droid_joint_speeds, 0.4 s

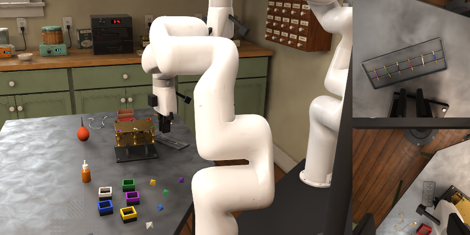R joints 56 -16 -18 94 -5 101 -142, 372 -124 338, 0 0 -100, 0 100 0, 89. L joints 43 20 -8 96 3 65 -76, 515 -3 80, -1 0 -100, -94 34 1, 13. Camera -314 905 561, 61 -71 -35, -76 -65 -1

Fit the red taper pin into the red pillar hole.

[0.00, 0.00, 0.00, 0.00, 0.00, 0.00, 0.00, 0.00, 0.00, 0.01, 0.00, 0.00, 0.00, -0.01, 0.00, 0.85]
